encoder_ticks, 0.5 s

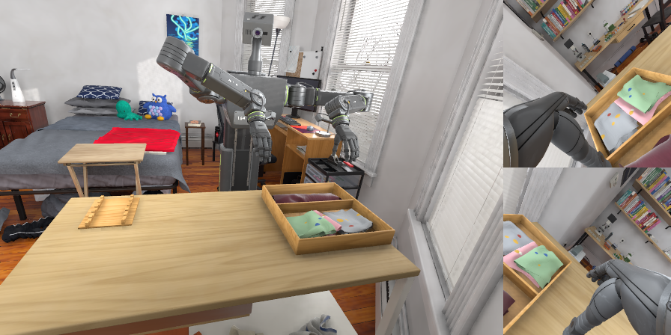R joints 118 29 -119 132 53 -73 110, 450 -53 222, 12 0 -99, 99 4 12, 81, tips 13 -9 104, 18 87 105, 4 88 105, -11 89 102, -23 85 87. L joints 94 76 -96 136 50 -67 67, 462 247 223, 11 0 -99, -99 4 -11, 81, tips 13 10 103, 18 -88 105, 3 -88 105, -11 -88 102, -23 -87 86. Torso joints 732. Base. Camera 1226 -319 499, -89 26 -37, 25 96 8
3388,2377,698,3554,2653,1216,3305,81,13,-9,104,18,87,105,4,88,105,-11,89,102,-23,85,87,3122,2911,958,3595,2619,1285,2807,81,13,10,103,18,-88,105,3,-88,105,-11,-88,102,-23,-87,86,732,0,0,2048

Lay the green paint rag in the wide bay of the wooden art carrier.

3504,2384,632,3629,2664,1227,3381,81,13,-9,104,18,88,105,4,88,105,-11,89,102,-23,87,86,3142,2946,976,3654,2605,1248,2842,81,13,9,103,18,-88,104,3,-88,105,-11,-89,102,-24,-87,86,732,0,0,2048
